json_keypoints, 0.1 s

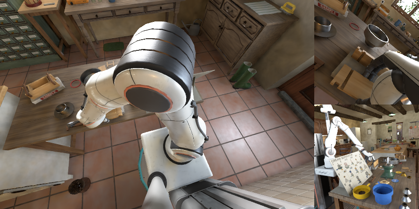R 385 377 47, 0 1 -100, 100 5 0, 64, tips 20 20 177, 34 105 178, 9 106 178, -14 60 80, -31 59 72. Base. Camera 3 140 739, 46 -13 -88, -27 -96 0
{"arm": {"points": [384.9, 375.6, 166.8, 342.7, 374.6, 46.8, 426.9, 379.0, 46.8], "thumb": [20.5, 19.9, 176.5], "index": [33.7, 105.3, 177.8], "middle": [9.2, 105.7, 177.6], "ring": [-14.5, 60.3, 79.6], "little": [-31.4, 59.5, 72.4]}, "base": [0.0, 0.0, 0.000]}

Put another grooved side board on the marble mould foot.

{"arm": {"points": [384.7, 375.3, 166.4, 340.1, 374.2, 46.4, 429.1, 378.8, 46.4], "thumb": [20.6, 17.3, 176.6], "index": [34.0, 108.1, 178.1], "middle": [9.0, 108.7, 177.8], "ring": [-14.8, 60.7, 79.2], "little": [-30.9, 59.4, 72.4]}}
